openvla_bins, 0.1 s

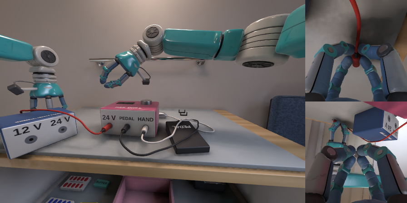R -156 -64 343, -76 65 0, -24 -28 -93, 8, tips 0 -11 123, 11 0 123, 0 11 123, -11 0 123. L -385 57 387, 1 99 16, -70 12 -71, 15, tips 0 12 122, 11 0 122, 0 -16 122, -16 0 122. Base. Camera 164, 0 -98 -19

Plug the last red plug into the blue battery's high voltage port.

128 128 128 128 128 128 17 128 128 128 128 128 128 128 128 128 128 128 128 128 128 128 128 128 128 27 128 128 128 127 128 128 128 127 127 128 128 128 128 128 128
